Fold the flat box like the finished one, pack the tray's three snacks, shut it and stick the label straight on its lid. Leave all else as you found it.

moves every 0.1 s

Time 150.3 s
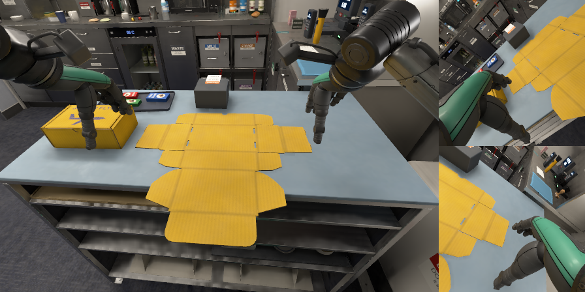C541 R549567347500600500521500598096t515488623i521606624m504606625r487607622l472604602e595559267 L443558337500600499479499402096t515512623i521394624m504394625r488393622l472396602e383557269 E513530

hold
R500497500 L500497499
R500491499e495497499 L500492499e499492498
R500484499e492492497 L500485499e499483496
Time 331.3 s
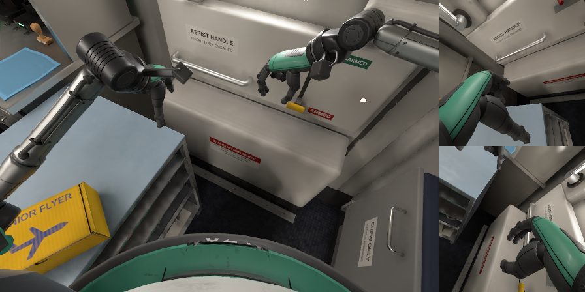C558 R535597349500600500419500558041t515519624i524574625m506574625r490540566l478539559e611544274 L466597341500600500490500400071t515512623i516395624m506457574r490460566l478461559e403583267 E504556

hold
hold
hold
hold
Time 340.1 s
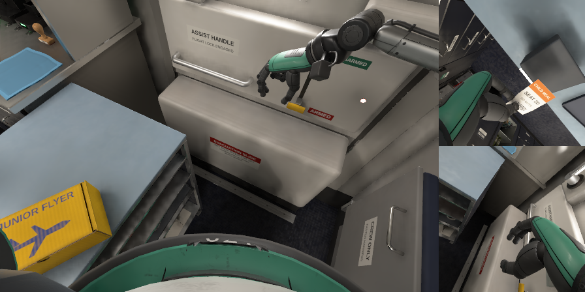C558 R535597349500600500419500558041t515519624i524574625m506574625r490540566l478539559e612544275 L297598292443554438497423436000t515458624i517447626m506456564r490458557l478458552e375515256 E504556

hold
L500500500
hold
hold
R495500500t500505500i500495500m500495500 L512499504500495500500
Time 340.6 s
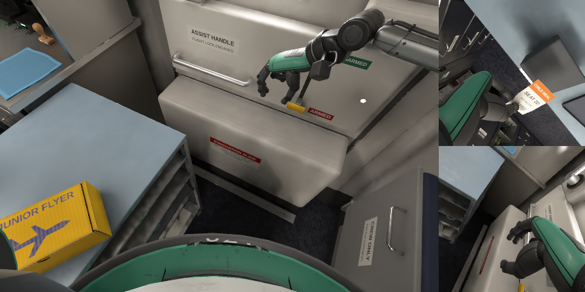C558 R535597349500600500419500558041t515519624i524574625m506574625r490540566l478539559e612544275 L297597292443554438497423436000t515458624i517447626m506456564r490458557l478458552e375515256 E504556

R490501500500499500500t500511500i500489500m500489500 L526497509499490501500
R484502500t500512500i500488500m500488500 L544495515499483501500e510480515
R480503500500498500500t500505500i500495500m500496500 L555494518499478501500t502493498i501507497e513478520
R478502500t501508498i499496499m500496499r500500499l501500499 L561494520498476501500t502491498i501508497e514482522
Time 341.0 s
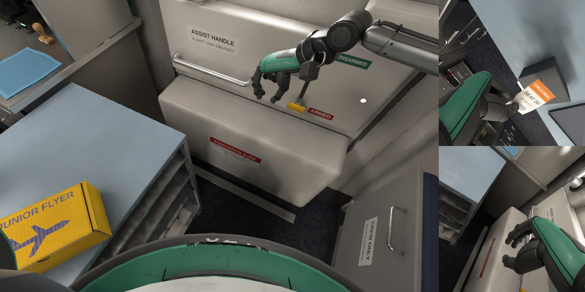C558 R529598349500600500418500557019t515530624i524563625m506563625r490540566l478539559e609545278 L313596296457553427511423438000t515458624i517447625m506456564r490458557l478458552e379508261 E504556

R477502500500498499500t500501500i500498500m500498500r500500501l501500500 L562493520498475500500t502490497i501509496m500500499r500499499l501500499e514486523
R476502499499498499500t500503500i500497500m500496500r500500501 L563494520499475500500t502488496i501510496e515487522
R476502499t500499500i501500500m500500501r500500501l500500501 L563494519499474501500t503487495i502512495e516488522
R477502500500498500500t501511497i499495498m500494498r500500498l500500499 L565495520498473501500t503487495i502513495r500500499l500500499e516492523
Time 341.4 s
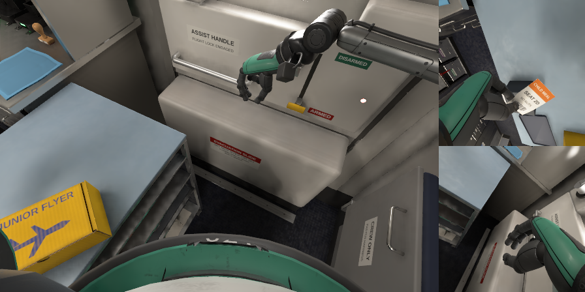C558 R520599349501600499416501555014t515532624i524561625m506561625r490540566l479539559e604546283 L339594304483551416533422447000t515457624i516447625m506455564r490457557l479458551e385503270 E504556

R477503500t500501500i500499500m500499500r500500499l500500501 L567497520498473500500e515496522
R477502500500498500500t500504499i499498500m500497499l500500499 L567499521498473499500e516498522
R476502499500498500500t501509497i499495499m499495498r500501498l500501498 L565500519498473499500m500499499e515499520
R477501500500498500500t499497501i500501500m500502500r500500501l501500500 L563500519498474499500e512502517
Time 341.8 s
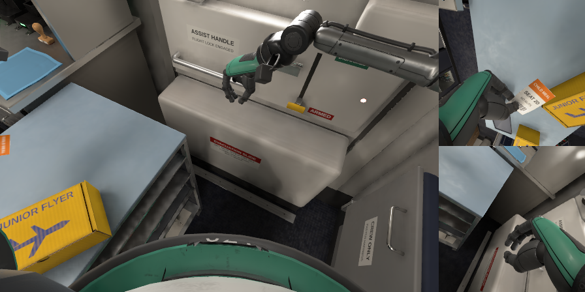C558 R510600349501600499415502553005t516538622i523558625m506557624r490540565l479539559e598547287 L367593312515548414550421464000t515457624i516447625m506455563r490457556l478458551e391501278 E504556

R477502500500498500500t499495502i501502501m500503501r500500501l500500501 L562501518498475499500e506506512
R477503499 L563502518498475499500e503508509
R477502499500498500500 L564501518498474499500e502508507
R477502499500498499500 L565503519499473499500e500511507
